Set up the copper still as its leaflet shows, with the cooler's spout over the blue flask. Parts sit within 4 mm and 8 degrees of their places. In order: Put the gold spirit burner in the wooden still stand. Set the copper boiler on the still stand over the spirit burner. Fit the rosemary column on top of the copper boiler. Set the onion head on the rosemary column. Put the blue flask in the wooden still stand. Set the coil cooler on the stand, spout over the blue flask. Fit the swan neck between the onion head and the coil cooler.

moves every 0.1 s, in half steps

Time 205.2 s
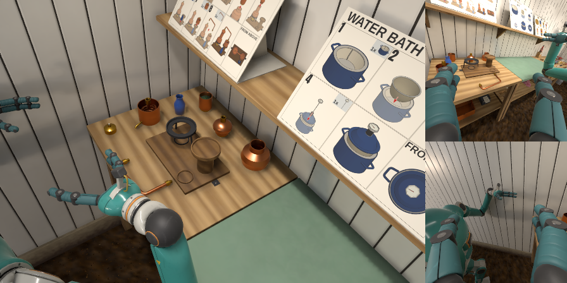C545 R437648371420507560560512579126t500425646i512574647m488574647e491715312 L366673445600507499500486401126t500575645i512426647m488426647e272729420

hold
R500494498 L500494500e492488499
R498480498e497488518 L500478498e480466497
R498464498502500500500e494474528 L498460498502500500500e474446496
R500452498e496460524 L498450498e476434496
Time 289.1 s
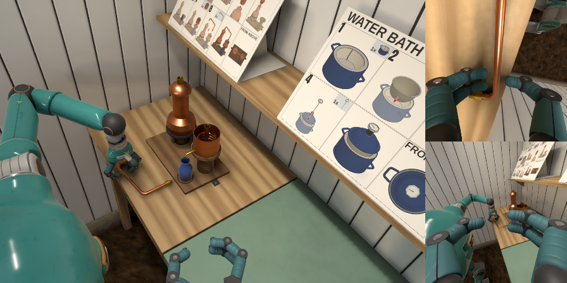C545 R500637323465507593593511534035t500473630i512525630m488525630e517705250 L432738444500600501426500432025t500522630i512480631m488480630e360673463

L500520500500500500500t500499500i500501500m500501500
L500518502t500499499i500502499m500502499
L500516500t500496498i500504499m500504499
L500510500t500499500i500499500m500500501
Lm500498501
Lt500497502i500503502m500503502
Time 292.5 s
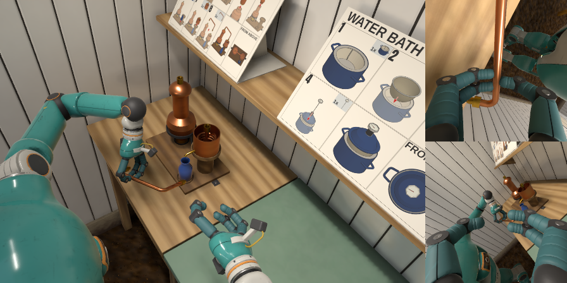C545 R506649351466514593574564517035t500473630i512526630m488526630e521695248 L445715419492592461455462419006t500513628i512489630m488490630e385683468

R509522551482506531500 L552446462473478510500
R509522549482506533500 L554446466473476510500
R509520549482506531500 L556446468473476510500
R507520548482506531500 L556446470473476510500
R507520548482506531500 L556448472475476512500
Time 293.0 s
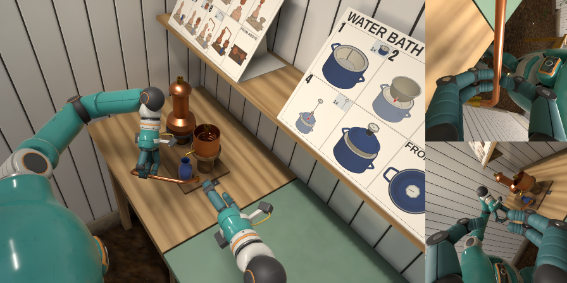C545 R509655367465520592549587500035t500473630i512526630m488526630e525687253 L461698408495576436481436426006t500513628i512489630m488490630e400685467

R507520546482506531500 L554448474475476510500
R507520546482506531500 L555450476475476510500
R507520546482508531500 L553452476473476510500
R505520544482508531500 L551454477473476510500
R505520544482506531500 L551454477475476510500
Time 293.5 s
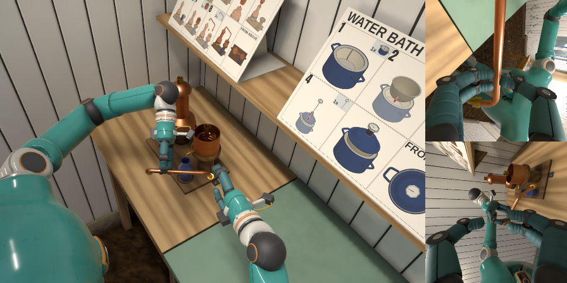C545 R511661379464524590520596482035t500473630i512526630m488526630e530683262 L476684400503558419504419442006t500513628i512489630m488490630e410685465

R505518544484506531500 L551454479475476512500
R505518542484508531500 L549454481475476512500
R504516536486506527500 L547458481475476510500
R502512528487504521500 L545458481477476510500
R501510520491504515500 L537464483479480509500
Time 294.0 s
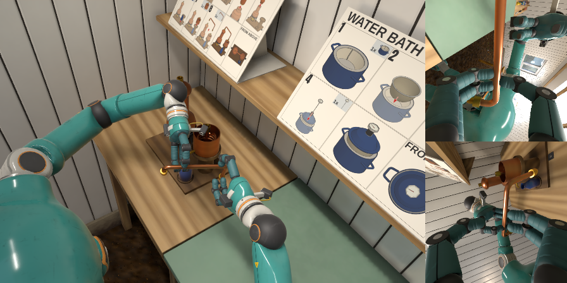C545 R512665389462526589494595470035t500473630i512526630m488526630e533683271 L488673395516541410522410463006t500513628i512489630m488490630e416685463

R503504514495504508500 L529472488482484507500
L522480493488488505500
L514486495492492503500
R498502500500500500500 L508494495496496500500t500490495i500511493m500510494
hold
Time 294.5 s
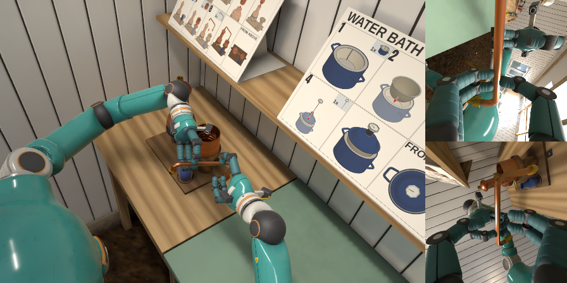C545 R512666392462527589488593466035t500473630i512526630m488526630e533682273 L495666392524531408531408477006t500513628i512489630m488490630e418686462

R500500500 L500500500
hold
hold
R495506512496502502500t500505500i500496501m500496501
R490510525494504502500
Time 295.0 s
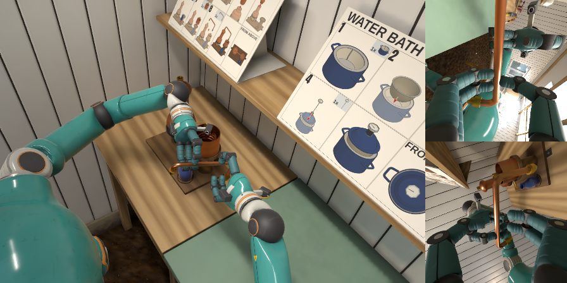C545 R512667394463528588487593465031t500475630i512524631m488524631e533682273 L495666392524531408531408477006t500513628i512490630m488490630e418686462

R488512531494504500500t500502500i500498500m500498500
R488512531494502500500t500503499i500498499m500498499
R488512529t500501500i500498500m500498500
R489508523t500501499i500497499m500497499
R495504512500502500500t500504498i500494498m500494498
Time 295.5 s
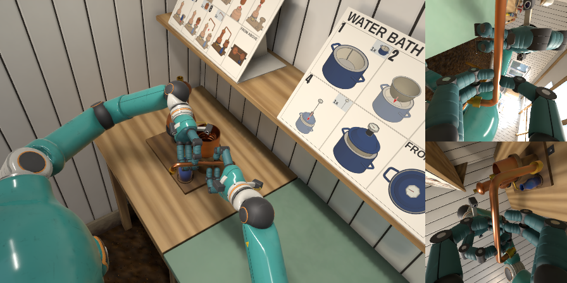C545 R509670401464531588486591462025t500478629i512520630m488520630e535681281 L495666392524531408531408477006t500513628i512490630m488490630e418686462

Rt500500499i500499500m500499500
Rt500500501i500501501m500501501
hold
Rt500499501
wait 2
Rt500505500i500495500m500495500
hold
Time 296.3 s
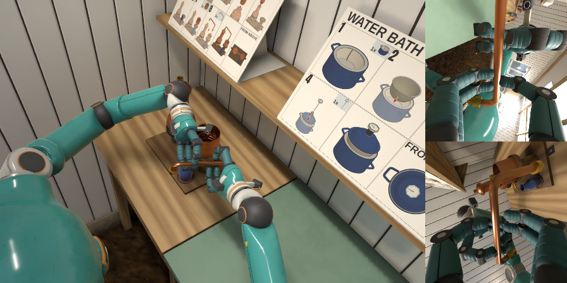C545 R509670401464531588486591462020t500481629i512518631m488518631e535680281 L495666392524531408531408477006t500513628i512490630m488490630e418686462

Rt500505500i500495500m500495500
Rt500503500i500495500m500495500
Rt500503500i500495500m500495500
Rt500503500i500495500m500495500
Rt500504500i500495500m500495500
